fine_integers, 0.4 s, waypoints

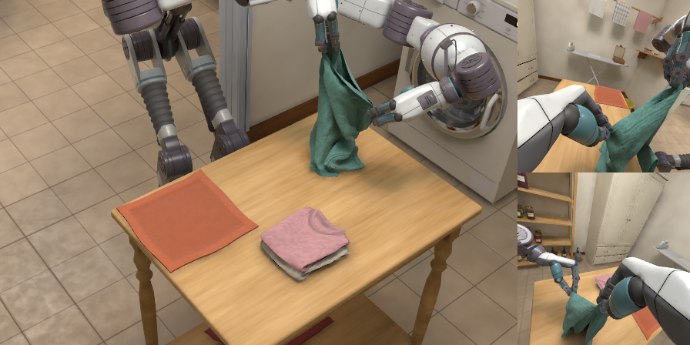R 657 121 1149, 15 22 -96, 85 -53 1, 0, tips 20 52 153, 30 63 155, 4 59 153. L 785 187 1010, -68 -28 -68, -38 93 -1, 0, tips 21 -52 153, 31 -65 155, 8 -58 153. Base. Camera 1913 -742 2073, -66 36 -66, 45 89 3
65741,12134,114928,-26189,-14566,-3628,0,1987,5227,15309,2983,6274,15491,375,5887,15330,78543,18679,100961,4458,-22848,2053,0,2147,-5178,15331,3079,-6546,15541,843,-5793,15324,0,0,0

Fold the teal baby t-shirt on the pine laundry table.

64613,11234,115192,-26489,-13631,-4151,0,2622,9005,13428,2829,3554,14122,669,4895,14766,80925,17186,104846,4159,-24452,1496,0,2601,-8993,13389,2819,-3792,14158,705,-4849,14790,0,1,1
